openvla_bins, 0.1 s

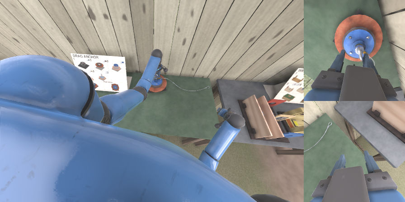R 512 80 721, 39 -10 92, 80 53 -28, 59. L 34 -215 899, 0 47 89, 73 -61 32, 57. Base. Camera 831, 0 -47 -88

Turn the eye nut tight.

128 128 128 128 128 128 160 122 133 125 128 127 126 153 128 128 128
